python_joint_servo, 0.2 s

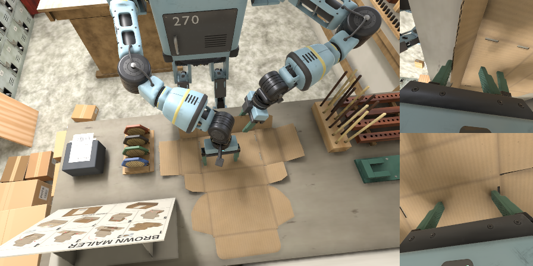R joints 86 -1 -100 60 -107 70 -118, 528 33 16, 15 1 -99, 6 -100 0, 106. L joints 90 47 -102 115 78 -56 161, 397 140 62, 6 -33 -94, 100 5 5, 59. Torso joints 504. Base. Camera 838 -39 840, -47 0 -89, 8 100 -4
right.servo_j([1.504, -0.014, -1.737, 1.044, -1.860, 1.230, -2.056])
right.gripper.move(0.106)
left.servo_j([1.576, 0.825, -1.784, 2.001, 1.367, -0.971, 2.806])
left.gripper.move(0.059)
torso.move(0.504)
base.move(0.000, 0.000, 0.000)

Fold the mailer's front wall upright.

right.servo_j([1.485, -0.021, -1.748, 1.028, -1.858, 1.221, -2.075])
left.servo_j([1.598, 0.816, -1.761, 1.966, 1.404, -0.987, 2.766])
left.gripper.move(0.052)
torso.move(0.502)
